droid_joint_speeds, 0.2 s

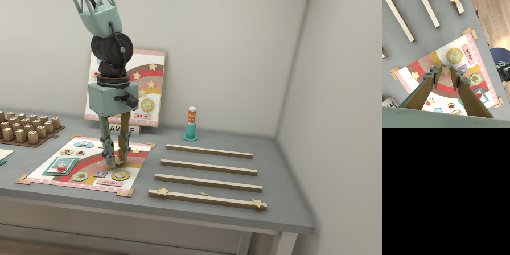R joints 42 38 121 -1 21 86, 507 -437 36, -1 -1 -100, -80 60 0, 33. Torso joints 121. Camera -198 -687 464, 92 3 -39, 6 -99 8

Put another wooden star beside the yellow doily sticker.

[0.01, 0.05, 0.00, 0.06, -0.05, -0.05, 0.84, 0.000]
